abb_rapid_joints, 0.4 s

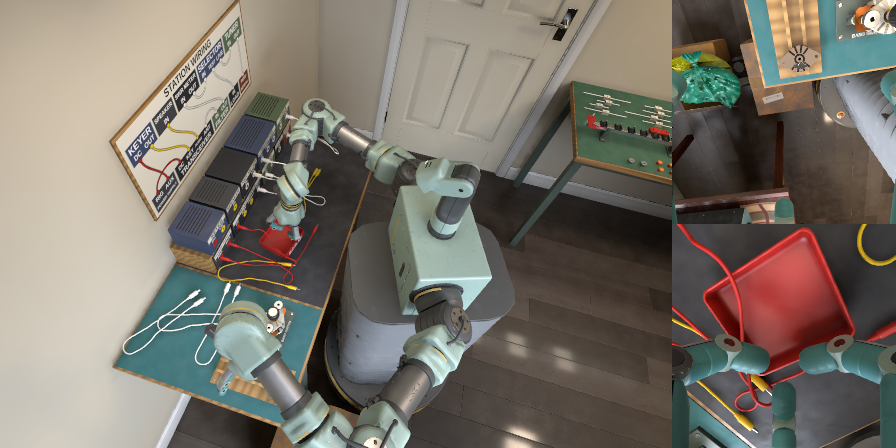R joints 93 49 -94 130 118 -108 -63, 411 -211 89, 12 -4 -99, -99 3 -13, 24, tips 0 -20 133, 18 10 132, -17 10 133. L joints 120 49 -93 97 -118 136 -89, 458 282 310, 0 0 -100, 0 -100 0, 142, tips 0 82 147, 71 -41 147, -71 -41 147. Torso joints 261. Base. Camera 352 508 1190, -8 -55 -83, -100 6 5
T_ROB_R: MoveAbsJ [93.0,48.7,-93.5,129.5,117.6,-107.8,-62.6], vmax, fine, tool0;
T_ROB_R: g_MoveTo 23.9;
T_ROB_R: Set_thumb [0.0,-20.0,132.6];
T_ROB_R: Set_index [17.6,10.3,132.4];
T_ROB_R: Set_middle [-16.9,9.8,132.6];
T_ROB_L: MoveAbsJ [120.4,48.6,-92.9,97.3,-118.0,135.9,-89.3], vmax, fine, tool0;
T_ROB_L: g_MoveTo 142.1;
T_ROB_L: Set_thumb [0.0,82.0,146.6];
T_ROB_L: Set_index [71.1,-41.0,146.5];
T_ROB_L: Set_middle [-71.1,-41.0,146.5];
Set_torso [261.1];
Set_base [0.0,0.0,0.0];

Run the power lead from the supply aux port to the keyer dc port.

T_ROB_R: MoveAbsJ [88.6,53.9,-86.3,135.8,125.2,-113.9,-100.6], vmax, fine, tool0;
T_ROB_R: g_MoveTo 24.3;
T_ROB_R: Set_thumb [0.0,-19.6,132.6];
T_ROB_R: Set_index [18.1,10.7,132.8];
T_ROB_R: Set_middle [-17.6,10.5,133.1];
Set_base [0.2,-0.1,0.0];
